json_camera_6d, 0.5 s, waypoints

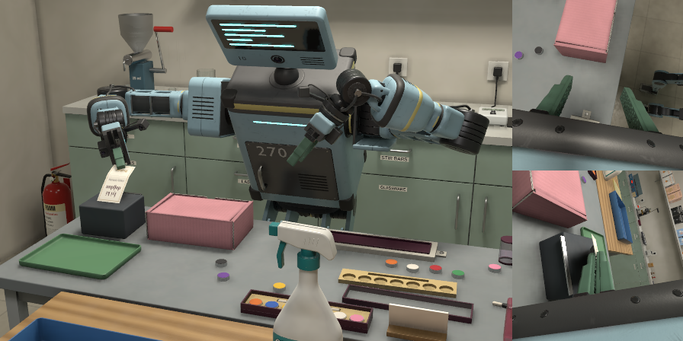R -339 -10 1665, 29 58 -76, -11 -77 -63, 0. L 96 -30 1547, -59 75 29, 30 -14 95, 69. Base. Camera 1514, -1 -95 -31
{"right": {"position": [-0.339, -0.010, 1.665], "rotation": [0.951, -0.266, 0.156, -0.112, -0.769, -0.630], "gripper": 0.000}, "left": {"position": [0.096, -0.030, 1.547], "rotation": [-0.753, -0.643, 0.143, 0.296, -0.136, 0.945], "gripper": 0.069}, "base": [0.000, 0.000, 0.000]}

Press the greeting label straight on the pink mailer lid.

{"right": {"position": [-0.269, -0.031, 1.610], "rotation": [0.945, -0.307, 0.112, -0.145, -0.703, -0.696], "gripper": 0.000}, "left": {"position": [0.095, -0.028, 1.547], "rotation": [-0.753, -0.643, 0.142, 0.296, -0.137, 0.945], "gripper": 0.069}, "base": [0.000, 0.000, 0.000]}
